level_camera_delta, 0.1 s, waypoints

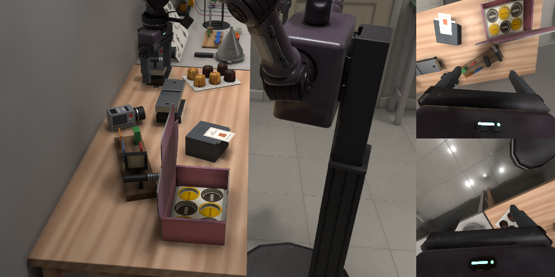R 320 648 1985, 0 100 0, -45 0 -89, 110. L -125 518 1190, 0 100 0, -37 0 -93, 110. Base. Camera 886, 1 52 85, 100 -2 0

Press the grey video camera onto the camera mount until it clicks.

R500500499500501501500 L500500501500500500500 B500508516
